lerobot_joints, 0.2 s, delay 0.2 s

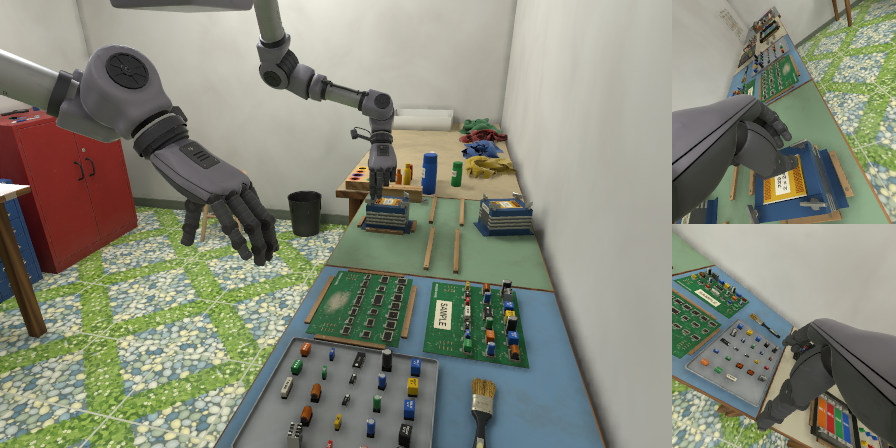R joints -67 54 136 -18 -39 68, 219 -350 1069, 0 0 -100, 100 0 0, 96, tips 15 -12 123, 26 105 124, 5 106 125, -16 106 122, -40 102 103. L joints -16 34 91 72 -71 -89, 280 376 892, -1 1 -100, -20 98 1, 21, tips 16 -29 125, 22 -67 126, 5 -63 125, -11 -41 62, -27 -38 57. Torso joints 686. Base. Camera 497 -810 1316, -25 88 -40, 96 27 -2
{"right_j1.pos": -66.6, "right_j2.pos": 54.4, "right_j3.pos": 135.6, "right_j4.pos": -17.7, "right_j5.pos": -39.2, "right_j6.pos": 67.6, "right_grip.pos": 100, "right_thumb_x.pos": 15.0, "right_thumb_y.pos": -12.1, "right_thumb_z.pos": 123.1, "right_index_x.pos": 25.9, "right_index_y.pos": 105.4, "right_index_z.pos": 124.4, "right_middle_x.pos": 5.0, "right_middle_y.pos": 106.3, "right_middle_z.pos": 125.3, "right_ring_x.pos": -16.1, "right_ring_y.pos": 106.2, "right_ring_z.pos": 121.7, "right_little_x.pos": -39.7, "right_little_y.pos": 102.0, "right_little_z.pos": 103.2, "left_j1.pos": -15.8, "left_j2.pos": 34.5, "left_j3.pos": 91.5, "left_j4.pos": 72.1, "left_j5.pos": -71.2, "left_j6.pos": -88.6, "left_grip.pos": 22, "left_thumb_x.pos": 16.1, "left_thumb_y.pos": -28.9, "left_thumb_z.pos": 124.7, "left_index_x.pos": 22.2, "left_index_y.pos": -66.6, "left_index_z.pos": 125.9, "left_middle_x.pos": 5.0, "left_middle_y.pos": -63.4, "left_middle_z.pos": 124.7, "left_ring_x.pos": -11.5, "left_ring_y.pos": -41.3, "left_ring_z.pos": 62.2, "left_little_x.pos": -27.2, "left_little_y.pos": -38.1, "left_little_z.pos": 57.5, "t1.pos": 686.2, "forward.pos": 0.0, "left.pos": 0.0, "turn_left.pos": 0.0}

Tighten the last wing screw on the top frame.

{"right_j1.pos": -66.8, "right_j2.pos": 54.8, "right_j3.pos": 135.5, "right_j4.pos": -18.2, "right_j5.pos": -39.2, "right_j6.pos": 68.4, "right_grip.pos": 100, "right_thumb_x.pos": 15.0, "right_thumb_y.pos": -12.0, "right_thumb_z.pos": 123.1, "right_index_x.pos": 25.9, "right_index_y.pos": 105.4, "right_index_z.pos": 124.4, "right_middle_x.pos": 5.0, "right_middle_y.pos": 106.3, "right_middle_z.pos": 125.3, "right_ring_x.pos": -16.1, "right_ring_y.pos": 106.2, "right_ring_z.pos": 121.8, "right_little_x.pos": -39.7, "right_little_y.pos": 102.0, "right_little_z.pos": 103.2, "left_j1.pos": -23.7, "left_j2.pos": 34.1, "left_j3.pos": 96.5, "left_j4.pos": 58.5, "left_j5.pos": -41.5, "left_j6.pos": -43.5, "left_grip.pos": 21, "left_thumb_x.pos": 15.8, "left_thumb_y.pos": -29.0, "left_thumb_z.pos": 124.8, "left_index_x.pos": 21.9, "left_index_y.pos": -65.0, "left_index_z.pos": 125.8, "left_middle_x.pos": 5.0, "left_middle_y.pos": -63.7, "left_middle_z.pos": 125.0, "left_ring_x.pos": -11.6, "left_ring_y.pos": -40.7, "left_ring_z.pos": 65.2, "left_little_x.pos": -27.2, "left_little_y.pos": -37.2, "left_little_z.pos": 58.7, "t1.pos": 686.2, "forward.pos": 0.1, "left.pos": -0.1, "turn_left.pos": 0.0}
